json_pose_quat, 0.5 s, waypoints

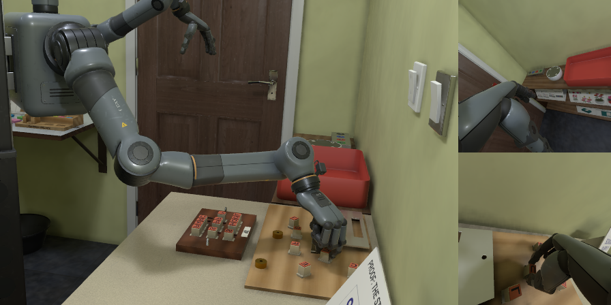R 469 -653 36, 0 -1 -100, 4 -100 1, 5, tips 16 31 123, 25 61 125, 6 44 67, -13 41 59. L 588 148 414, 0 0 -100, -100 0 0, 96, tips 17 13 122, 29 -106 123, 6 -107 125, -18 -107 121. Camera -250 -1318 506, 54 80 -26, 83 -55 5
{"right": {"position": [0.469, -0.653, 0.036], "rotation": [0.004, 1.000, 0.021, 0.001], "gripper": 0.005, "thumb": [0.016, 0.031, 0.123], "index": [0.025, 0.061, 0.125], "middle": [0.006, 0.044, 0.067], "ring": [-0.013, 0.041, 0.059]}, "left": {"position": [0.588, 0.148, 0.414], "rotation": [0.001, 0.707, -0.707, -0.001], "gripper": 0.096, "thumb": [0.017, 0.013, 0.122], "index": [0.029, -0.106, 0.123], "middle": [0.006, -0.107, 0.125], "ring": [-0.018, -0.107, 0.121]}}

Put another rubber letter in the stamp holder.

{"right": {"position": [0.469, -0.653, 0.064], "rotation": [0.003, 1.000, 0.025, -0.003], "gripper": 0.000, "thumb": [0.020, 0.046, 0.118], "index": [0.024, 0.047, 0.119], "middle": [0.006, 0.044, 0.064], "ring": [-0.013, 0.042, 0.057]}}
